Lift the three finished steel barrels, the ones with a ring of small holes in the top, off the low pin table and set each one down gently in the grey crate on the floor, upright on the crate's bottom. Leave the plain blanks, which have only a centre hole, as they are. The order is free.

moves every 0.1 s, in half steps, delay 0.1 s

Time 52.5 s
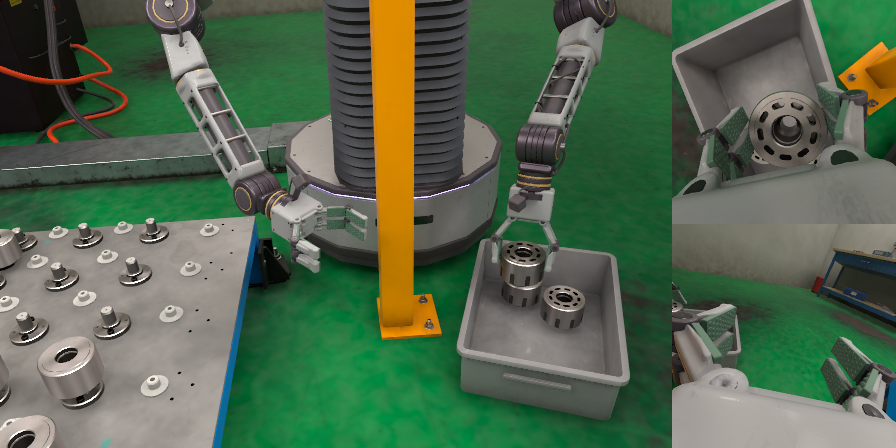C532 R491638457572512432431500427112e412556552 L580670481487594468407500538087e631574580

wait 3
L500488500
R499496503
hold
hold
L501504502
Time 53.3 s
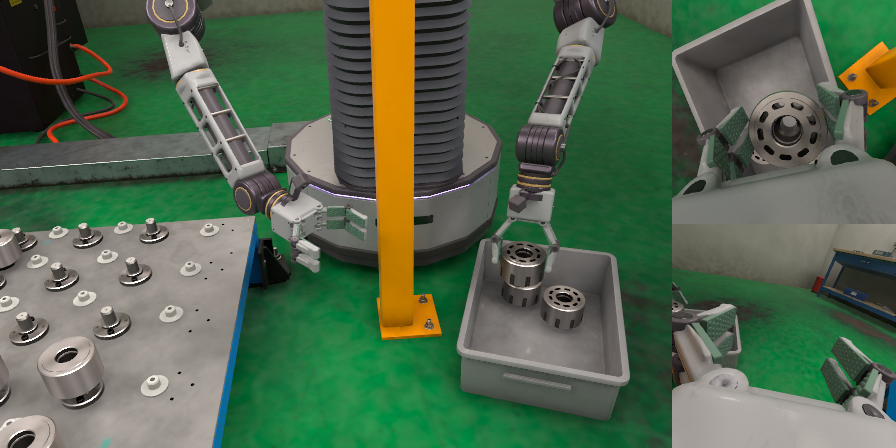C532 R491638457572512432431500427112e412556552 L580670481487594468407500538087e631574580

L501528502
L499554503
L499568503
L500574504
L502572503
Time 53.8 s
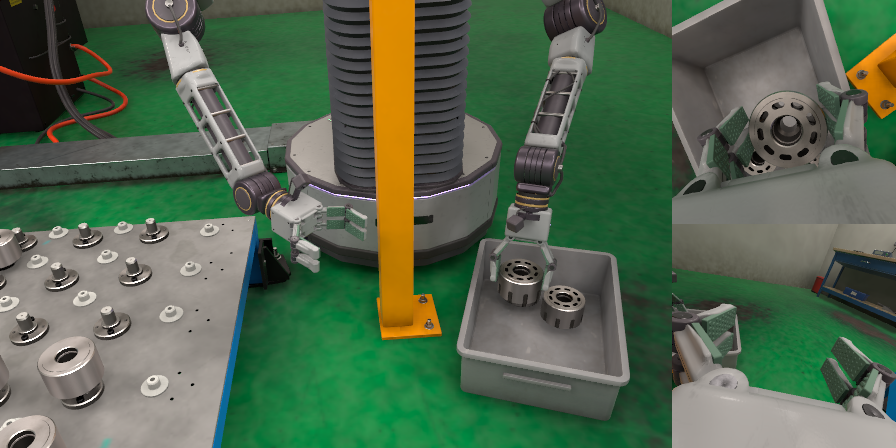C532 R491638457572512432431500427112e412556552 L580683480487594468408500538087e624577577

L502560503
L502546503
L499530503
L499516503
L501506502
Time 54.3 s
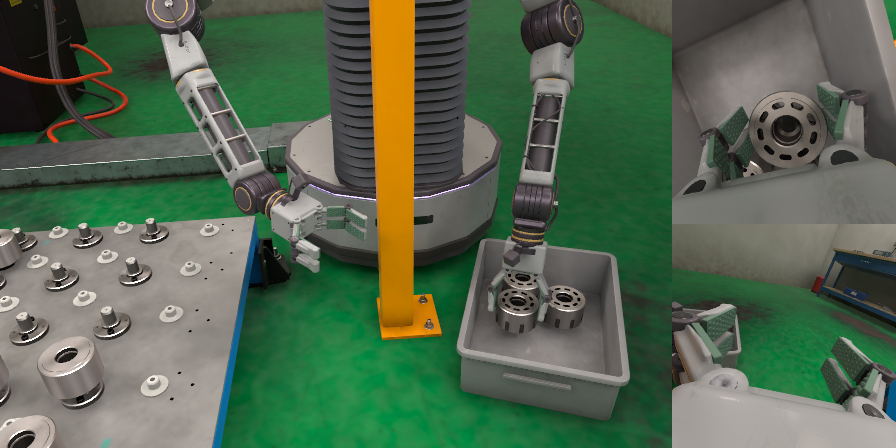C532 R491638457572512432431500427112e412556552 L580702480487594468407500538087e610579570

L502502503
L501502502
L500502500
hold
hold
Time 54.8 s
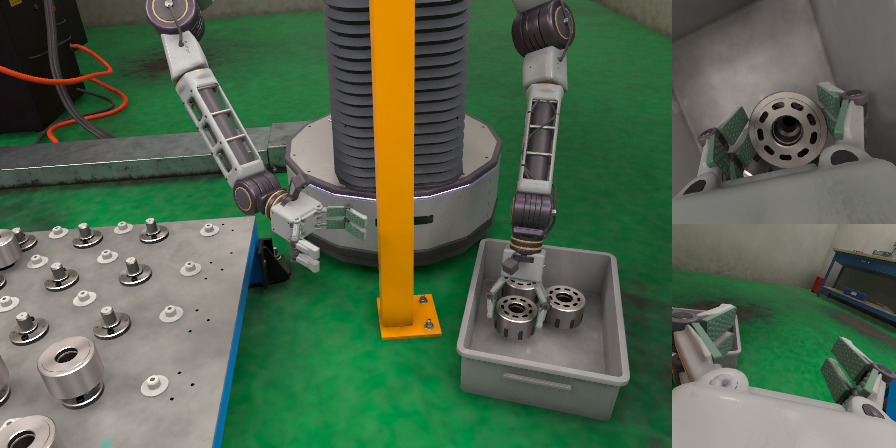C532 R491638457572512432431500427112e412556552 L580706481487594468407500538087e605579566

hold
L501486502
hold
hold
hold
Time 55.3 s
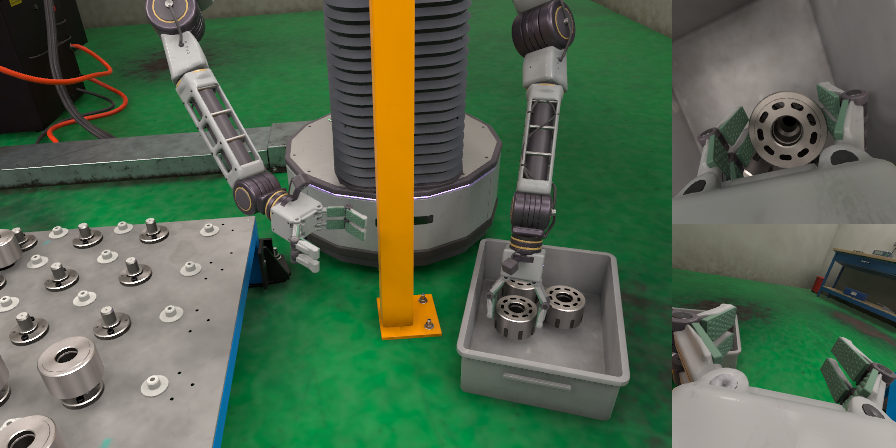C532 R491638457572512432431500427112e412556552 L580706481487594468407500538087e605579567

L499496498500500500519
hold
hold
hold
L500496504
